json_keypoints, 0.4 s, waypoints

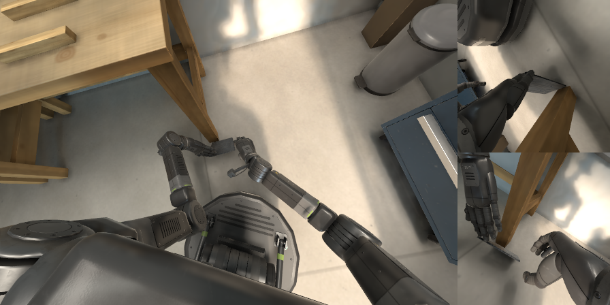R 452 100 278, 6 24 -97, 86 49 18, 46, tips 15 16 124, 21 78 125, 4 78 126, -12 78 122, -27 80 109. L 472 313 263, 73 7 -68, 48 66 58, 29, tips 56 -104 75, 25 -142 99, 5 -154 102, -18 -145 98, -39 -123 85. Base. Head 15 50. Camera 286 20 1011, 19 17 -97, 23 -97 -12
{"right": {"points": [444.6, 71.0, 393.9, 424.0, 83.6, 271.8, 480.8, 115.8, 283.5], "thumb": [15.1, 16.2, 124.5], "index": [20.7, 77.6, 125.3], "middle": [3.9, 77.6, 125.7], "ring": [-12.4, 78.1, 121.6], "little": [-27.4, 79.8, 108.9]}, "left": {"points": [384.6, 304.5, 344.8, 484.1, 329.4, 277.9, 460.6, 296.9, 249.0], "thumb": [55.7, -103.6, 74.6], "index": [25.3, -141.9, 98.9], "middle": [4.6, -154.0, 101.7], "ring": [-18.1, -144.8, 97.7], "little": [-39.5, -123.2, 85.0]}, "base": [0.0, 0.0, 0.000], "head": [0.261, 0.872]}

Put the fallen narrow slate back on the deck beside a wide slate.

{"right": {"points": [445.5, 71.0, 394.5, 423.8, 83.3, 272.5, 481.1, 115.7, 283.8], "thumb": [15.3, 15.8, 124.4], "index": [20.6, 77.3, 125.4], "middle": [4.0, 77.9, 124.8], "ring": [-12.5, 78.1, 121.6], "little": [-27.4, 79.4, 109.0]}, "left": {"points": [396.8, 308.7, 347.7, 494.6, 332.0, 280.0, 479.3, 309.4, 258.9], "thumb": [56.3, -103.5, 74.8], "index": [24.3, -128.6, 110.9], "middle": [4.6, -153.2, 102.1], "ring": [-18.0, -144.8, 97.7], "little": [-39.5, -123.3, 84.8]}, "base": [0.4, -0.4, 0.000]}
